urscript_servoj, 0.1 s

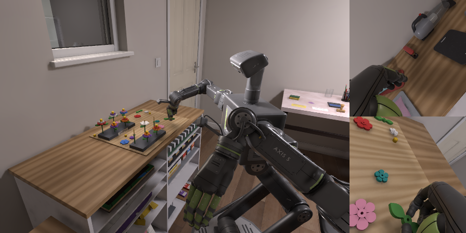R joints 102 85 -105 126 58 -108 121, 347 -459 56, 0 0 -100, 11 -99 0, 3, tips 18 34 106, 18 59 108, 6 44 66, -10 42 59, -22 41 54. L joints 83 93 -45 124 76 -107 62, 335 455 236, 0 0 -100, -77 -64 0, 96, tips 15 12 123, 21 -106 124, 4 -106 125, -13 -107 122, -28 -104 102. Torso joints 363. Base. Camera 449 826 637, -10 -91 -40, -99 10 1
servoj([1.7782, 1.4835, -1.8251, 2.1985, 1.0126, -1.8796, 2.1041]) # right
rq_move(247) # right
set_thumb([0.018, 0.034, 0.106]) # right
set_index([0.018, 0.059, 0.108]) # right
set_middle([0.006, 0.044, 0.066]) # right
set_ring([-0.010, 0.042, 0.059]) # right
set_little([-0.022, 0.041, 0.054]) # right
servoj([1.4479, 1.6271, -0.7806, 2.1690, 1.3286, -1.8702, 1.0767]) # left
rq_move(0) # left
set_thumb([0.015, 0.012, 0.123]) # left
set_index([0.021, -0.106, 0.124]) # left
set_middle([0.004, -0.106, 0.125]) # left
set_ring([-0.013, -0.107, 0.122]) # left
set_little([-0.028, -0.104, 0.102]) # left
set_torso([0.363])
set_base([0.000, 0.000, 0.0000])

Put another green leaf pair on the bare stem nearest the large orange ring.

servoj([1.8312, 1.4641, -1.8114, 2.2086, 1.0149, -1.8504, 1.9638]) # right
rq_move(255) # right
set_thumb([0.018, 0.036, 0.105]) # right
set_index([0.019, 0.057, 0.107]) # right
set_middle([0.006, 0.044, 0.067]) # right
set_ring([-0.011, 0.041, 0.060]) # right
set_little([-0.021, 0.041, 0.054]) # right
servoj([1.4401, 1.6389, -0.7907, 2.1776, 1.3274, -1.8513, 1.0823]) # left
set_torso([0.368])
set_base([0.000, 0.000, 0.0003])
